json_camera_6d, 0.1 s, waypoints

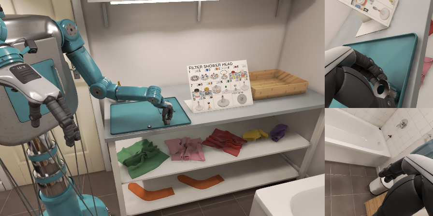R -222 43 434, 3 88 47, 88 20 -43, 96, tips 15 -12 123, 21 106 124, 4 106 125. L 26 65 1207, 3 88 46, -46 42 -78, 30, tips 15 -24 125, 24 -69 126, 7 -69 126. Base. Camera 1465, -3 -88 -47
{"right": {"position": [-0.222, 0.043, 0.434], "rotation": [0.475, -0.426, 0.770, 0.879, 0.203, -0.431], "gripper": 0.096, "thumb": [0.015, -0.012, 0.123], "index": [0.021, 0.106, 0.124], "middle": [0.004, 0.106, 0.125]}, "left": {"position": [0.026, 0.065, 1.207], "rotation": [0.886, 0.191, -0.422, -0.462, 0.425, -0.778], "gripper": 0.030, "thumb": [0.015, -0.024, 0.125], "index": [0.024, -0.069, 0.126], "middle": [0.007, -0.069, 0.126]}, "base": [0.000, 0.000, 0.000]}

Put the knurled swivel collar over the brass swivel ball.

{"right": {"position": [-0.222, 0.044, 0.435], "rotation": [0.475, -0.424, 0.771, 0.880, 0.202, -0.431], "gripper": 0.096, "thumb": [0.015, -0.012, 0.123], "index": [0.021, 0.106, 0.124], "middle": [0.004, 0.106, 0.125]}, "left": {"position": [0.026, 0.064, 1.206], "rotation": [0.881, 0.203, -0.428, -0.473, 0.421, -0.774], "gripper": 0.015, "thumb": [0.015, -0.030, 0.124], "index": [0.024, -0.065, 0.125], "middle": [0.007, -0.067, 0.125]}, "base": [0.000, 0.000, -0.001]}
